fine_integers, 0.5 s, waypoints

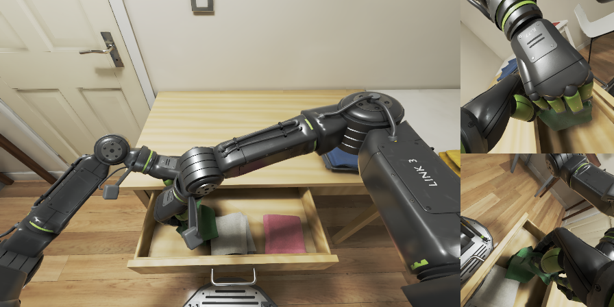R 287 118 874, 8 -18 -98, -5 98 -18, 3, tips 14 39 124, 19 58 124, 4 56 126, -13 51 121, -28 53 109. L 364 106 879, -5 -27 -96, -4 96 -27, 0, tips 15 -34 124, 22 -50 126, 3 -48 126, -12 -46 122, -27 -49 110. Base. Head 0 49. Camera 100 2 1347, 66 0 -75, 0 -100 0
28661,11800,87376,-865,30503,-2792,254,1442,3919,12395,1889,5751,12428,416,5595,12584,-1302,5141,12121,-2757,5307,10935,36423,10591,87861,475,-30585,4224,0,1466,-3447,12442,2239,-5042,12574,273,-4777,12595,-1232,-4649,12188,-2711,-4940,10966,0,0,0,14,8516

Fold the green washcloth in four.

28620,14613,86296,-852,30552,-2331,0,1991,7292,10518,1957,4166,11693,482,4343,11971,-1298,5113,12110,-2766,5370,10883,36365,13474,86676,517,-30640,3683,0,1979,-7182,10636,1826,-2867,11471,520,-3705,11990,-1231,-4721,12186,-2702,-4936,10966,2,-15,2,-4,8516
